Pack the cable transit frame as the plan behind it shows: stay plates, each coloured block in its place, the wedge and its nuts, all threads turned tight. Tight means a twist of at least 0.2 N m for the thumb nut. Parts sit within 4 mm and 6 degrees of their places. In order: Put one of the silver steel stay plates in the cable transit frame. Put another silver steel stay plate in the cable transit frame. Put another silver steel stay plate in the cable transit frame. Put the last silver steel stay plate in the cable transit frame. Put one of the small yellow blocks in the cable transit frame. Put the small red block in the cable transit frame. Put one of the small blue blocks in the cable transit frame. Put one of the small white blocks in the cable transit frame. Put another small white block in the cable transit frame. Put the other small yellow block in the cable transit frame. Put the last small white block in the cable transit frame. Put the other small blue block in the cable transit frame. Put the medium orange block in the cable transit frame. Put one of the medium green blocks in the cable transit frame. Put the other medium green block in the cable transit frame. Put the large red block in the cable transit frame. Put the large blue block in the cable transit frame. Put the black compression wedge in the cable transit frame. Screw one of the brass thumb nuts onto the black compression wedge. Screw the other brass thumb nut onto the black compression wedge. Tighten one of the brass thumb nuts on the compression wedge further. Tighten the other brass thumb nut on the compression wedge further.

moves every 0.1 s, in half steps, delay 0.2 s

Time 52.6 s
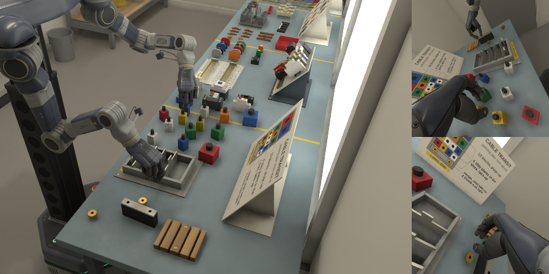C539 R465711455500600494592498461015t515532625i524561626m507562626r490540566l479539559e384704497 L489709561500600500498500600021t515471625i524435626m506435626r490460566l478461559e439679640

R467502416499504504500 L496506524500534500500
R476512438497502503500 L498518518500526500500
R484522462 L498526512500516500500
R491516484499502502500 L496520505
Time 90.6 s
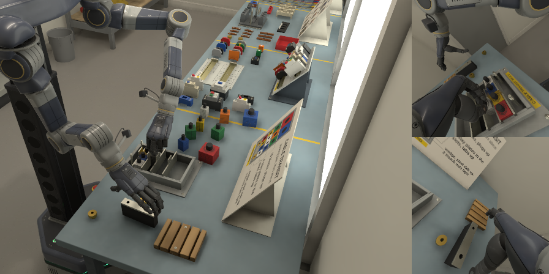C539 R457715435496600492590500457096t515464606i521630607m504630608r488631605l469624585e389703496 L466720501498600496535504594007t516465624i524444626m507443626r490457556l478458551e482642598

L499480502t499503500i500496500m500496500
L501466504500498500500t499505500i500492500m500494500r500501502l500501501
L509462516500490500500t499503500r500500504l500500503
L521466531500482500500r500501505l500501504e500458534
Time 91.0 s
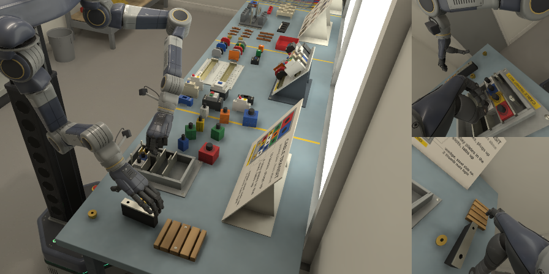C539 R457715435496600492590500457096t515464606i521630607m504630608r488631605l469624585e389703496 L466715501498600496533504594018t515470624i524438626m507437626r490457557l478459552e482639599

L532480546502474501500i500499500r500503505
L538492554502466501500r500503504l501503504
L539498557502464501500r500502503l501502503
L539500557502466501500r500500502l501501503e489456541
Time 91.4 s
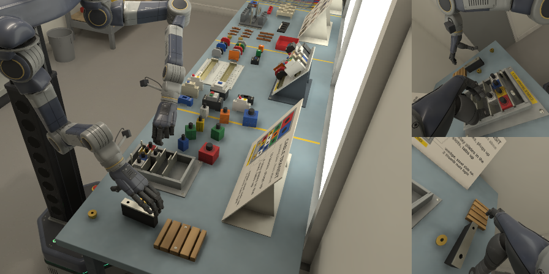C539 R457715435496600492590500457096t515464606i521630607m504630608r488631605l469624585e389703496 L474712511499600497512503599021t515471624i524435626m507435626r490460563l478461557e482630608

L540500555502466501500r500500502
L540498555502464501500
L540498555502464501500r500499501l500500501
L539498557503466499500e484484539
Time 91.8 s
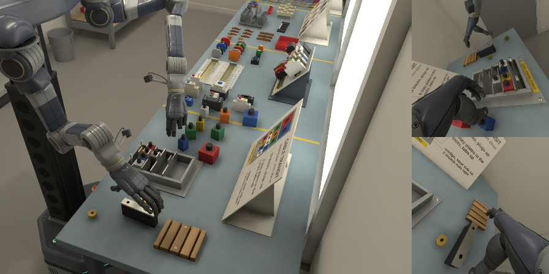C539 R457715435496600492590500457096t515464606i521630607m504630608r488631605l469624585e389703496 L482712522499600498489502599021t515471624i524435626m507435626r490460565l479461559e479620616

L539500557503466499500
L540500555502464501500
L540500555500464500500
L540498555500464500500
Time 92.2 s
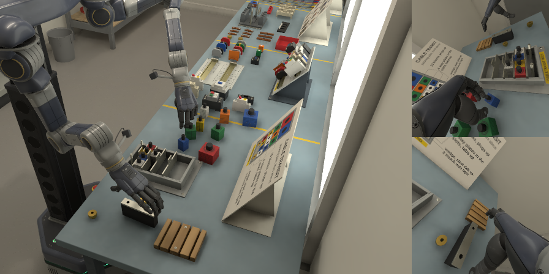C539 R457715436496600492590500457096t515464606i521630607m504630608r488631605l469624585e389703496 L492712536499600499460501592021t515471624i524435626m507435626r490459566l479461559e475618625

L539498557503464499500e477518540
L540498555503464499500e478512537
L538500554502466501500
L536502552502468501500
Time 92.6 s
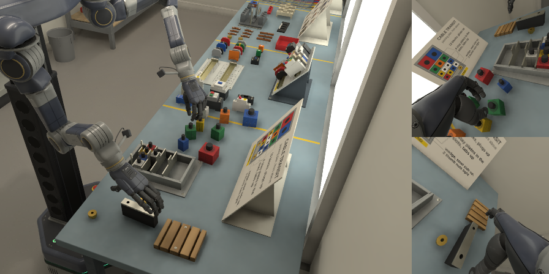C539 R457715436496600492590500457096t515464606i521630607m504630608r488631605l469624585e389703496 L500711547500600499439501579021t515471624i524435626m507435626r490459566l479461559e469622635

L528510540501474498500
L518514526501482498500
L508510514
hold
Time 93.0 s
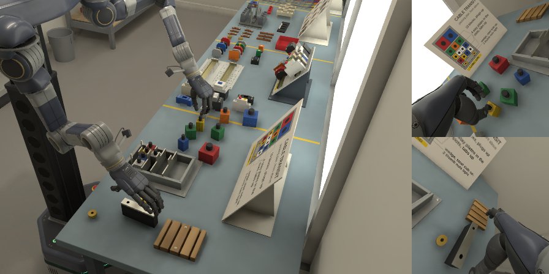C539 R457715436496600492590500457096t515464606i521630607m504630608r488631605l469624585e389703496 L507713556500600500425500566021t515471624i524435626m507435626r490459566l479461559e466627641

L496500499
hold
L496502499t500496501i500505500m500505500
L496516501t500496501i500506500m500506500
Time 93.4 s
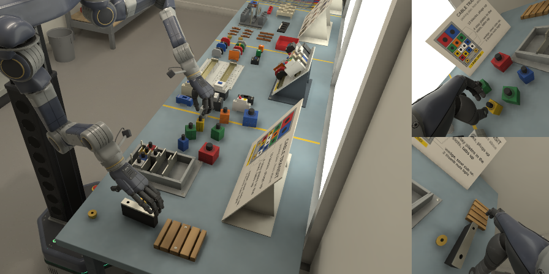C539 R457715436496600492590500457096t515464606i521630607m504630608r488631605l469624585e389703496 L507714556500600500424500565021t515471624i524435626m507435626r490459566l479461559e465628641

L496530501t500495500i500506500m499506500
L496532501500498500500t500493500i500506500m499506500
L497528501t500493500i500506500m500506500
L497516501t500496500m500506500
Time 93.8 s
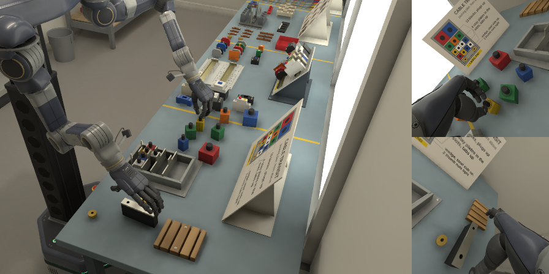C539 R457715436496600492590500457096t515464606i521630607m504630608r488631605l469624585e389703496 L507719556500600500424500565009t515466625i524442626m506442626r490459566l479461559e465633641

Lt501495498i499503499m500502499
Lt501490496i498505497m500503497r500500498l500499498
Lt502488495i498505497m500503497r500500497l501500497
L498496499l501499497e507488492
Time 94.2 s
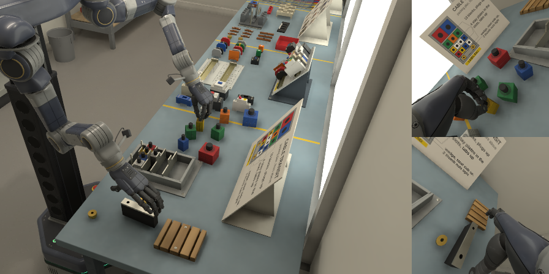C539 R457715436496600492590500457096t515464606i521630607m504630608r488631605l469624585e389703496 L507722557500600500424500565006t515464625i524443626m506444625r490459565l478461558e465635641

L498474499r500500497l501499498e506470496
L497448497t501490497i498507498m500504498r500500497l501500498
L494422493l500500498
L488406487500502500500r500500497l500500498
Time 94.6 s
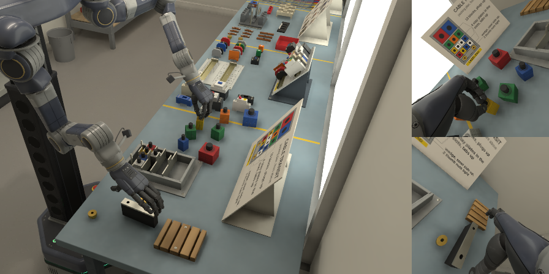C539 R457715436496600492590500457096t515464606i521630607m504630608r488631605l469624585e389703496 L507714556500600500424500565005t515463624i524443626m506444625r490460561l479460555e465630641

L470414466500504500500e504430482
L451434442500506500500i499506498r500499497l500499498
L441462423500508500500
L437486417500510500500e541512447
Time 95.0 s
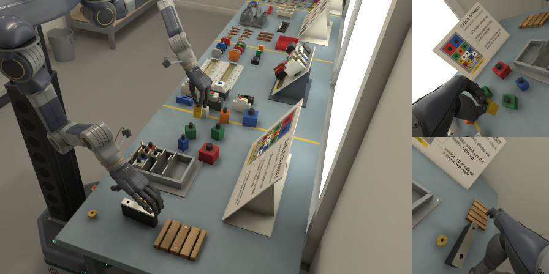C539 R457715436496600492590500457096t515464606i521630607m504630608r488631605l469624585e389703496 L501699549500600500425500567005t515464624i524443626m507444625r490459559l479460553e466617638

L433498416500510500500r500499498l500499498e544518431
L433500416500510500500e543522428
L431500415500510500500e541522417
L433498416500510500500e536520413
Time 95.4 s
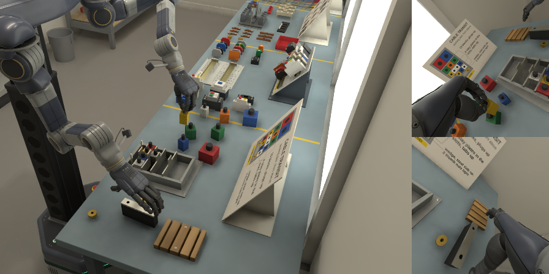C539 R457715436496600492590501457096t515464606i521630607m504630608r488631605l469624585e389703496 L487697531500600500431500572005t515464624i524443626m507444625r490458556l478458551e475620625

L432500418500508500500e530524407
L435502421500508500500e522520404
L452512440500506500500
L470522466498504499500
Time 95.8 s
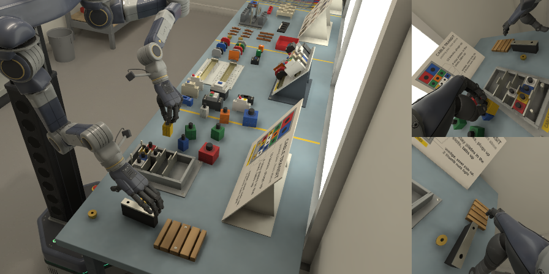C539 R457715435496600492590500457096t515464606i521630607m504630608r488631605l469624585e389703496 L473697513500600500436500576005t515464624i525443626m507444625r490458556l478458551e482624604

L486516486498502499500
hold
hold
hold
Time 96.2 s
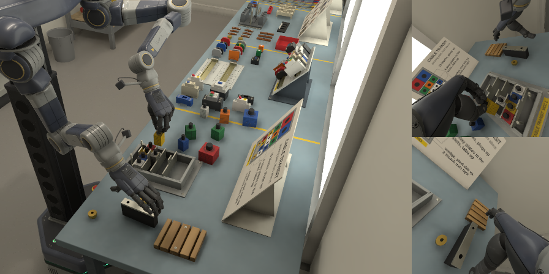C539 R457715435496600492590500457096t515464606i521630607m504630608r488631605l469624585e389703496 L469701508500600500437500578005t515464624i525443626m507444625r490458556l478458551e483628598

L496514505497500497500
L493528506493502495500
L493536506492502497500
L497534503496500499500e498526499
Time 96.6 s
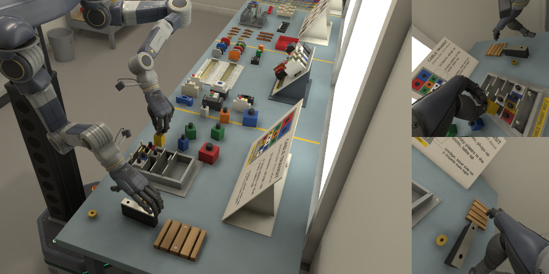C539 R457715435496600492590500457096t515464606i521630607m504630608r488631605l469624585e389703496 L468704508502600498438503578005t515464624i525443626m507444625r490458556l478458551e483632599

L497528497e500514489
L496518494
L495508496
L498502499
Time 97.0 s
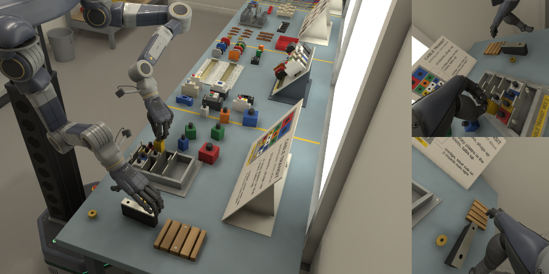C539 R457715435496600492590500457096t515464606i521630607m504630608r488631605l469624585e389703496 L468710508502600496438505578005t515464624i525443626m507444625r490458556l478458551e483636598

hold
hold
L497508501
L497520501t502490497i498507497r499499500
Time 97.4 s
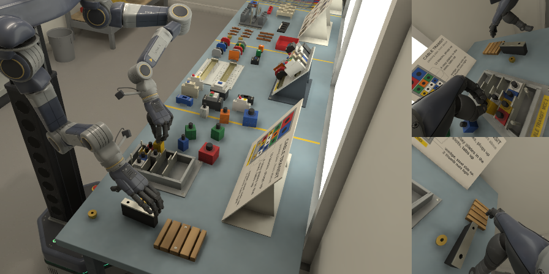C539 R457715435496600492590500457096t515464606i521630607m504630608r488631605l469624585e389703496 L468711507503600496438505578005t515464624i525443626m507444625r490458556l478458551e483636598

L499530504
L501532504
L499530504
L499526502e498514495
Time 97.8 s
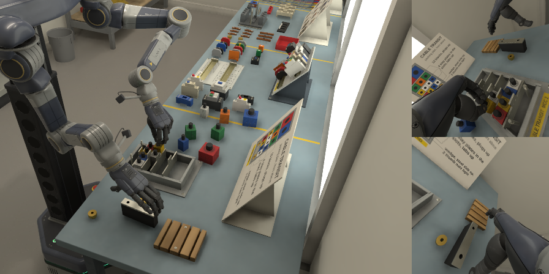C539 R457715435496600492590500457096t515464606i521630607m504630608r488631605l469624585e389703496 L468717508502600496438505578005t515464624i524443625m507444625r490457556l478458551e482641599

L499514502
hold
hold
L497500501e495518507
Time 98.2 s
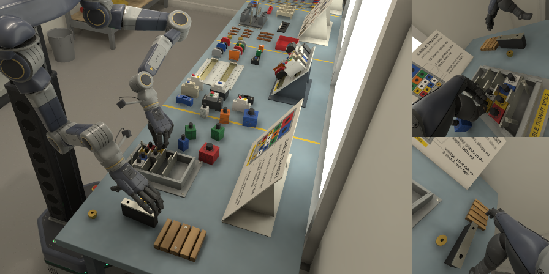C539 R457715435496600492590500457096t515464606i521630607m504630608r488631605l469624585e389703496 L468720508503600496438505578005t515464624i524443625m507444625r490457556l478458551e482643598

Le486550520
Le478572532
Le470578530
Le463580525
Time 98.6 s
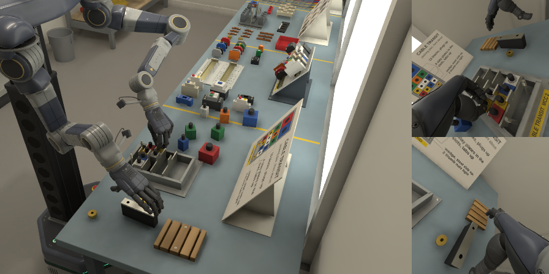C539 R457715435496600492590500457096t515464606i521630607m504630608r488631605l469624585e389703496 L468720508502600496438505578005t515464624i524443625m507444625r490457556l478458551e479652602

Le458580521
Le453578517
Le449574511
Le442572507
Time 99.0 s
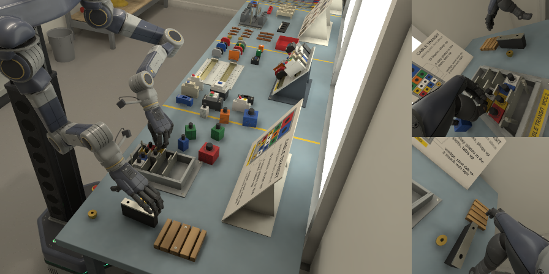C539 R457715435496600492590500457096t515464606i521630607m504630608r488631605l469624585e389703496 L468720508502600496438505578005t515464624i524443625m507444625r490457556l478458551e470669607

Le440568501
Le437564496
Le435560491
L500500500e433556486
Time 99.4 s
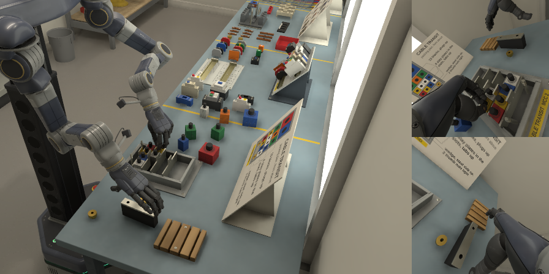C539 R457715435496600492590500457096t515464606i521630607m504630608r488631605l469624585e389703496 L468720508502600496438505578005t515464624i524443625m507444625r490457556l478458551e457684608

Le430550481
Le432544477
Lt502492498i499505499m499503499e438536477
L497498501t501497500i500502500m500501500
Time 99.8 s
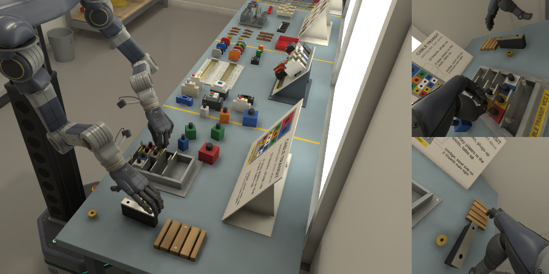C539 R457715435496600492590500457096t515464606i521630607m504630608r488631605l469624585e389703496 L468720508502600496438504578005t515464624i524443625m507444625r490457556l478458551e442696604

Lt500501500i500499500m500499500
L499498502t500502500i500498500m501498500
L499494502t500503499i500497499m500497499
L498480499t500504500i500496500m500496500
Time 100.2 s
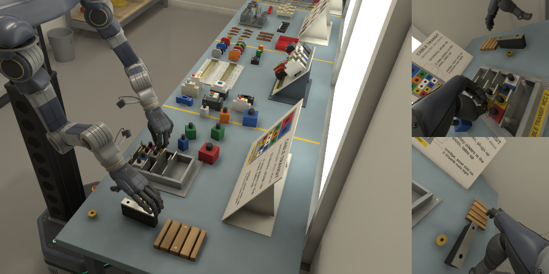C539 R457715435496600492590500457096t515464606i521630607m504630608r488631605l469624585e389703496 L468720508502600496438505578008t515465625i525442626m506442625r490457556l478458551e438698603

L501466504t500506500i499494500m500494500r500500503l500502504
L514462526500506500500t500504500r500501504l500501503
L528466551502514501500r500502507l501502506
L543478573503522499500r500501504l501500503
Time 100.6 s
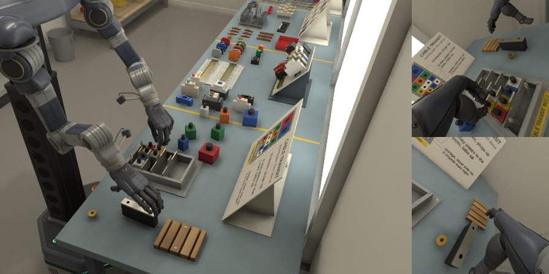C539 R457715435496600492590500457096t515464606i521630607m504630608r488631605l469624585e389703496 L469714510502600496439505579020t515471624i524436626m507437625r490458558l478460553e441697604

L552492589503526499500r500499503l500500503
L555498595502526501500r500500502l500500502
L555500595502526501500r500500502
L555500595502528501500
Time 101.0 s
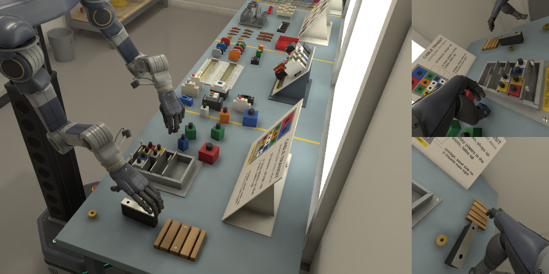C539 R457715435496600492590500457096t515464606i521630607m504630608r488631605l469624585e389703496 L480712528502600497454503589021t515471624i524435626m507436625r490458563l478460557e438695616

L555500595502528501500r500500501l501500501e512468554
L556498593502528501500r500501501
L556498593502526501500
L554498592502526501500r500501501l500501501
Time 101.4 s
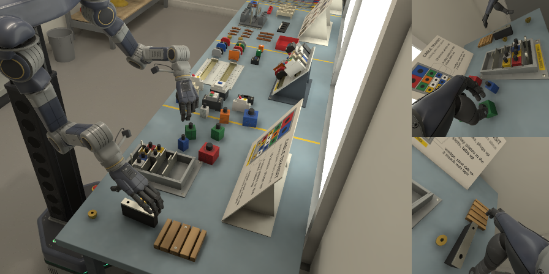C539 R457715435496600492590500457096t515464606i521630607m504630608r488631605l469624585e389703496 L493712549501600498473502596021t515471624i524435626m507436625r490459565l479460559e439689627

L554498592502528501500
L554500592503528499500
L551500587503526499500e534456523
L539508568502520501500
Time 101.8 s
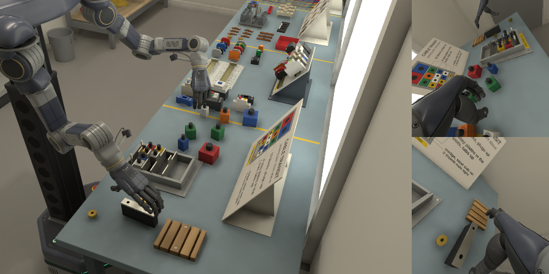C539 R457715436496600492590500457096t515464606i521630607m504630608r488631605l469624585e389703496 L506712569500600499493501600021t515471624i524435626m507436625r490460566l478461560e444682634

L526516546502514501500
L510512521
hold
hold
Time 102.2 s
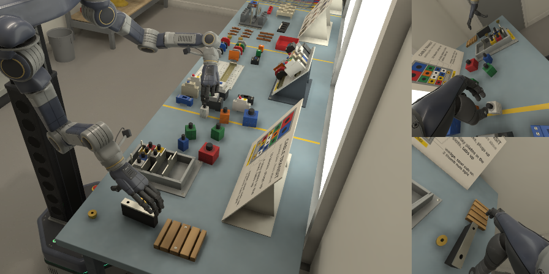C539 R457715436496600492590500457096t515464606i521630607m504630608r488631605l469624585e389703496 L512714580500600499504501600021t515471624i524435626m507436625r490460566l478461560e448677636

hold
hold
L498500499
L499500497
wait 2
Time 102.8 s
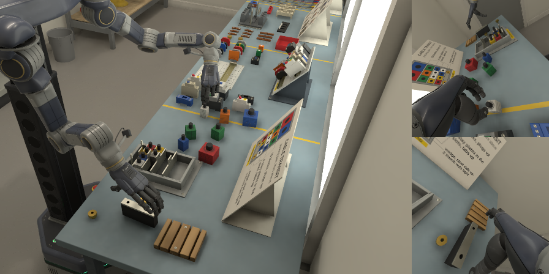C539 R457715436496600492590500457096t515464606i521630607m504630608r488631605l469624585e389703496 L512714580500600500504500600021t515471624i524435626m507436625r490460566l478461560e448677635

hold
L496514501t500496500i500506500m500505500
L496530501
L496534501t500496500i500507499m500505500
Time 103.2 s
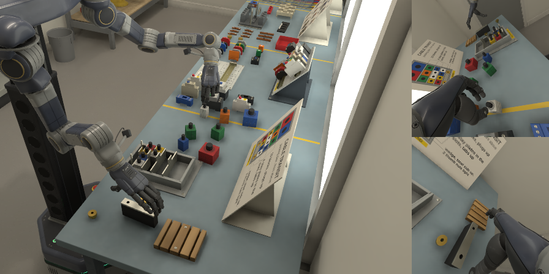C539 R457715436496600492590500457096t515464606i521630607m504630608r488631605l469624585e389703496 L512715580500600500504500600019t515470624i524436626m507437625r490460566l478461560e447677635

L496528499t500496500i500507499m500505500
L498516499t500496500i500506500m500505500
Lt500498500m500503500
Lt500497499i499500499m499501499
